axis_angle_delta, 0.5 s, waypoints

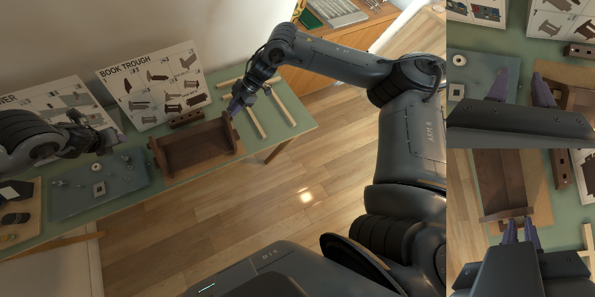R 534 -200 180, 0 48 -88, 100 -3 -1, 17. L 573 253 194, 42 -1 -91, -3 -100 0, 40. Base. Camera 211 -22 703, 33 -14 -93, -39 -92 0

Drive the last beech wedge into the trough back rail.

right position: -0.2 0.1 -1.2; rotation: -0.90 -0.43 -0.03 1.8; gripper: 0.0
left position: 0.0 0.0 0.0; rotation: -0.75 0.02 0.66 0.1
base: 0.0 0.0 0.0
